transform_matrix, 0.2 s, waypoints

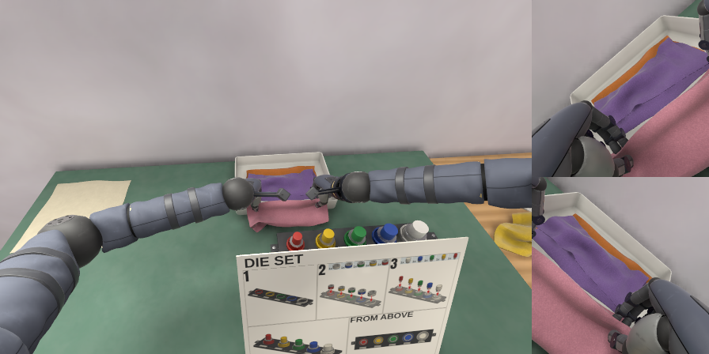R 570 -162 50, 0 7 -100, 98 21 1, 7, tips 16 37 123, 21 60 126, 4 59 125, -12 56 122, -28 56 109. L 558 29 51, 1 -6 -100, -100 6 -2, 8, tips 15 -35 124, 21 -57 125, 4 -59 125, -13 -54 122, -28 -56 109. Base. Head 0 48. Camera 130 0 659, 67 0 -74, 0 -100 0
right matrix: -0.213 0.977 -0.003 0.570 0.975 0.213 0.066 -0.162 0.065 0.011 -0.998 0.050; gripper: 0.007; thumb: 0.016 0.037 0.123; index: 0.021 0.060 0.126; middle: 0.004 0.059 0.125; ring: -0.012 0.056 0.122; little: -0.028 0.056 0.109
left matrix: -0.062 -0.998 0.011 0.558 -0.996 0.062 -0.063 0.029 0.062 -0.015 -0.998 0.051; gripper: 0.008; thumb: 0.015 -0.035 0.124; index: 0.021 -0.057 0.125; middle: 0.004 -0.059 0.125; ring: -0.013 -0.054 0.122; little: -0.028 -0.056 0.109
base: 0.000 0.000 0.000
head: 0.000 0.839

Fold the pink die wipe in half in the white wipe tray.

right matrix: -0.213 0.977 -0.003 0.569 0.975 0.213 0.066 -0.162 0.065 0.011 -0.998 0.055; gripper: 0.005; thumb: 0.015 0.038 0.124; index: 0.021 0.057 0.125; middle: 0.004 0.060 0.125; ring: -0.012 0.055 0.121; little: -0.027 0.056 0.109
left matrix: -0.062 -0.998 0.012 0.558 -0.996 0.061 -0.063 0.030 0.062 -0.016 -0.998 0.054; gripper: 0.006; thumb: 0.015 -0.037 0.124
